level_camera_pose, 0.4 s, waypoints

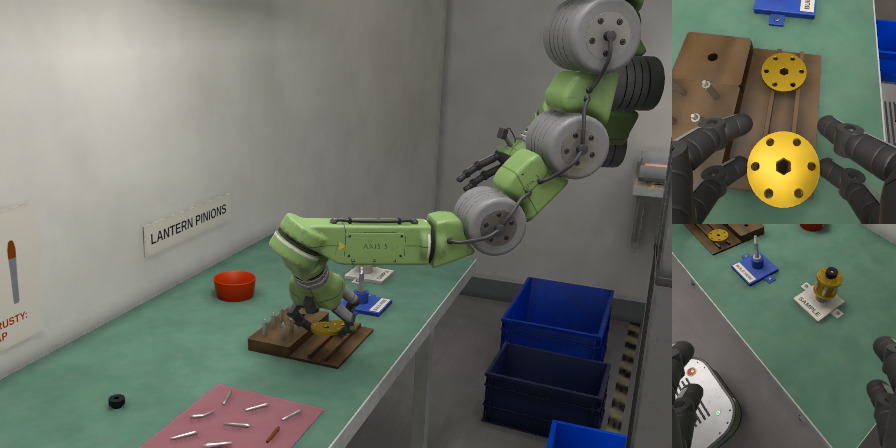R 365 390 1720, -68 68 -29, -46 -8 88, 126, tips 18 -74 147, 18 74 147, -18 74 147, -18 -74 147. L -3 528 1244, 19 77 61, 96 0 -29, 47, tips 18 32 147, 18 -31 147, -18 -35 147, -18 35 147. Base. Camera 1407, 1 27 96, 100 -2 0
R591598680432568471454492588126t500500500i500500500m500500500r500500500 L499632561519577561596500471047t500500500i500500500m500500500r500500500 B500500500

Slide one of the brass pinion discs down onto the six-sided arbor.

L503621578513577563598500480047i500499500m500507499r500493499
